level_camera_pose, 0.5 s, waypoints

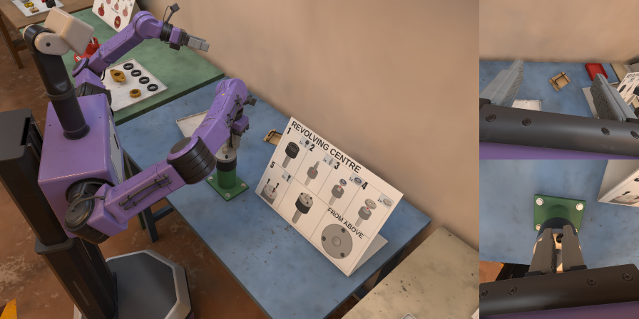R -32 905 968, 0 100 0, 84 0 -55, 14. L -138 731 1306, 92 39 5, 20 -35 -91, 94. Base. Camera 1883, -1 71 70, 100 1 0
R492726492500600500584500445014 L466683576592539505520465409094 B500500500

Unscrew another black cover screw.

R492726491500600500468500405014
